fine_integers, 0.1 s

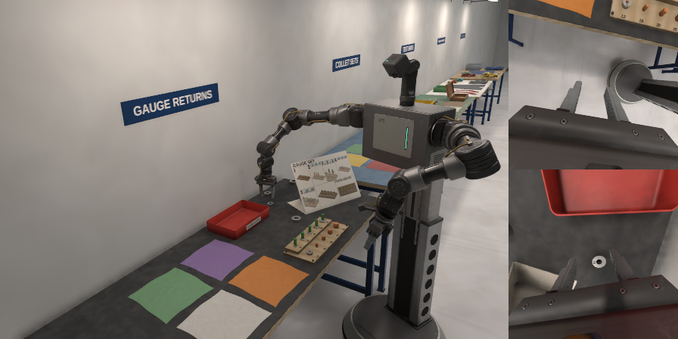R 424 -617 89, -1 1 -100, 56 -83 -1, 60. L 502 233 213, 12 -32 -94, -94 -35 0, 42. Base. Camera 1478 1082 985, -47 -81 -34, -86 51 -5
42413,-61657,8877,-29974,-9117,73,6001,50248,23274,21287,23902,-16651,4178,4224,0,0,0

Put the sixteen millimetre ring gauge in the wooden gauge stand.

40564,-63578,7654,-30131,-8878,36,6001,50244,23271,21276,23902,-16650,4177,4224,-2,0,-4
